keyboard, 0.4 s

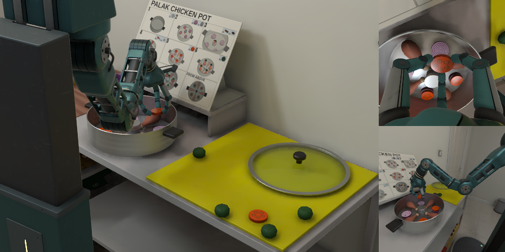R -103 882 1848, 18 98 -7, -6 -6 -100, 44, tips 0 -30 152, 26 15 152, -26 15 152. Base. Camera 978, 0 46 89, 100 -1 0

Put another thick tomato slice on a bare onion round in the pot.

> d7 f47 x11
